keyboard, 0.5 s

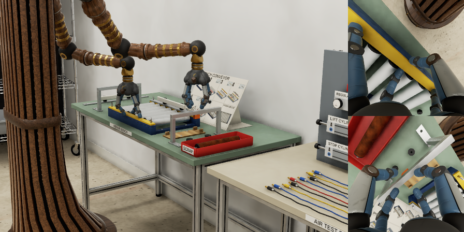R 116 585 2577, 0 100 0, -56 0 83, 64, tips 0 -42 179, 42 0 179, 0 42 179, -42 0 179. L -258 703 2880, 0 100 0, -83 0 -56, 27, tips 0 25 178, 132 0 169, 0 -22 179, -130 -1 169. Base. Camera 1568, 0 24 97, 100 0 0

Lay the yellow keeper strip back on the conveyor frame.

L> a3 r51 w5 e2 z32 thumb 0 18 1 index 11 0 -10 middle 0 -19 0 ring -8 0 -5
